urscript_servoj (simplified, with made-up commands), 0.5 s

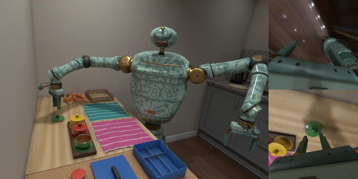R joints 50 87 -52 90 116 -94 52, 399 -567 95, 0 0 -100, -35 -94 0, 40. L joints 11 116 -44 121 108 -49 31, 286 497 76, 0 0 -100, 0 -100 0, 110. Torso joints 300. Base. Camera 1156 176 537, -92 -29 -28, -33 94 10
right: servoj([0.8757, 1.5124, -0.9160, 1.5766, 2.0178, -1.6492, 0.9087])
right: rq_move(162)
left: servoj([0.1900, 2.0170, -0.7727, 2.1199, 1.8766, -0.8607, 0.5478])
left: rq_move(0)
set_torso([0.300])
set_base([0.000, 0.000, 0.0000])

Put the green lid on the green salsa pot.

right: servoj([0.8348, 1.4881, -0.9395, 1.5558, 1.9614, -1.5639, 0.8748])
